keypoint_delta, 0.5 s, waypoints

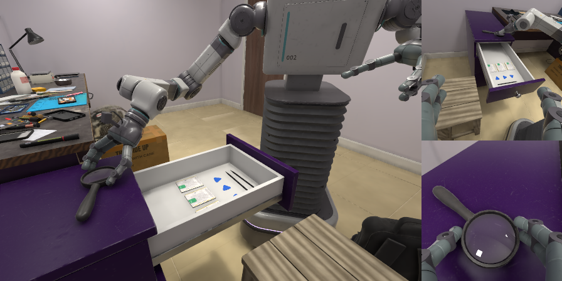R -282 270 422, -48 63 -61, -83 -9 56, 77, tips 0 -51 146, 12 39 146, -12 46 147. L 371 78 475, -85 52 -12, -21 -11 97, 126, tips 0 75 145, 12 -74 147, -12 -74 147. Camera 423, -1 42 91, 100 3 0

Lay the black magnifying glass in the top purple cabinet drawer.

R503481501476498515523502484t500528496i500480497m500471496 L500500500500500500500500500
